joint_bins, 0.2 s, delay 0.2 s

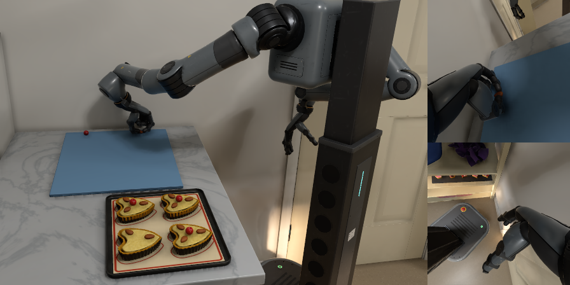R joints -55 11 -25 135 1 -75 1, 152 -183 782, -54 4 -84, 83 20 -52, 96, tips 17 -13 122, 29 106 123, 6 107 125, -18 107 121. L joints 40 38 -34 59 90 -81 -88, 590 249 830, 0 -1 -100, 13 99 -1, 1, tips 17 -33 107, 25 -56 109, 6 -43 71, -13 -40 63. Torso joints 728. Base. Camera -616 1225 1432, 60 -70 -38, -75 -67 4

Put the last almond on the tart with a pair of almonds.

128 128 128 128 128 128 128 255 128 128 128 128 128 128 128 128 128 128 128 128 128 129 128 130 128 127 130 0 128 128 128 128 128 128 128 128 126 128 128 127 128 128 128 128
